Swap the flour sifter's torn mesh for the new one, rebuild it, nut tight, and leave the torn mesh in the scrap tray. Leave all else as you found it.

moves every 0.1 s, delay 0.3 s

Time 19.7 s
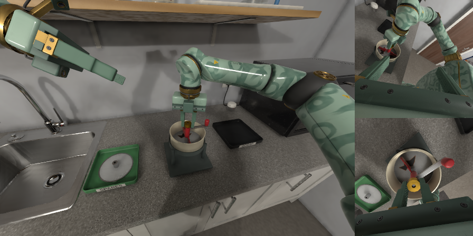C535 R510571342500600500600500504027e578524318 L469516314585552508531463412110e387536269 E485535

R500500500500444501500
R499500500500444501500
R499500500500444500500
R499500500500444501500
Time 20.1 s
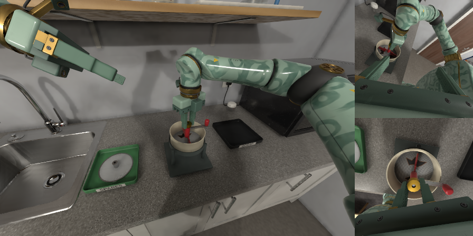C535 R511571342500600500565500576027e578520317 L469516314585552508531463412110e387536268 E485535

R499500500500444501500
R499500500500444500500
R499500499500444500500
R499500499500444501500
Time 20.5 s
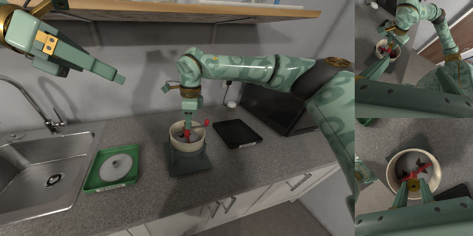C535 R510571342500600500488500599027e578517316 L469516314585552508531463412110e387536268 E485535

R499500499500445500500
R499500499500444500500
R499500499500444500500
R500500499500444500500
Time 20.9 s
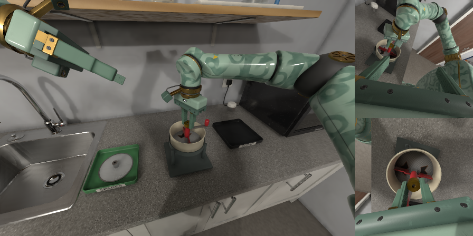C535 R511571342500600500419500559027e578515315 L469516314585552508531463412110e387536268 E485535

R500500499500448500500
R500500499500467500500
hold
R500500499500498500500
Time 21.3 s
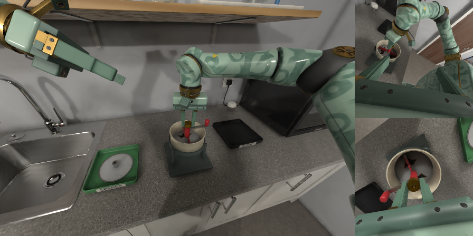C535 R511571342500600500402500482027e577513315 L469516314585552508531463412110e387536268 E485535

hold
hold
R500500499500500500512
hold
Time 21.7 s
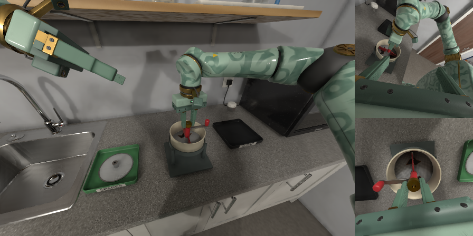C535 R510571342500600500407500463027e577512314 L469516314585552508531463412110e387536268 E485535

hold
hold
hold
hold
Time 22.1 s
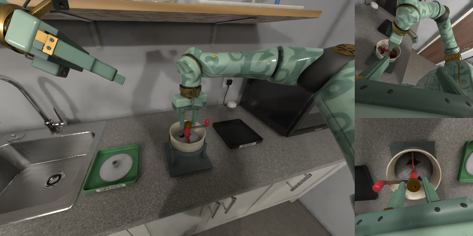C535 R510571342500600500407500463039e577512314 L469516314585552508531463412110e387536268 E485535

R500499499500523500500
R500500499500546500500
R500500500500555500500
R500499500500556500500
R500499499500556500500
R501500499500556500500e502510503
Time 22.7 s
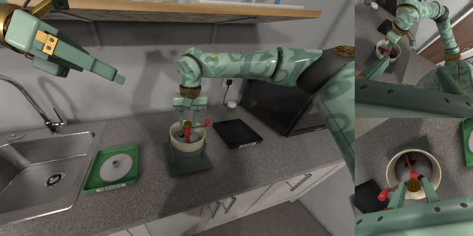C535 R510571342500600500401500514039e577514315 L469516314585552508531463412110e387536268 E485535

R501500499500556501500
R500500500500556501500
R500499500500555500500
R500499499500555499500
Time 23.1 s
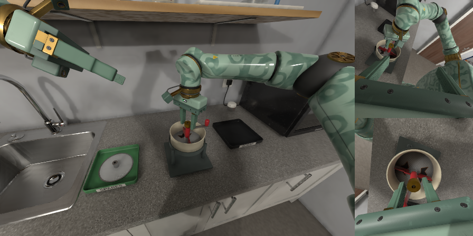C535 R510571342500600500443500583039e578517316 L469516314585552508531463412110e387536268 E485535

R500500499500556500500
R500500499500556500500
R501500500500556500500
R500499500500556500500
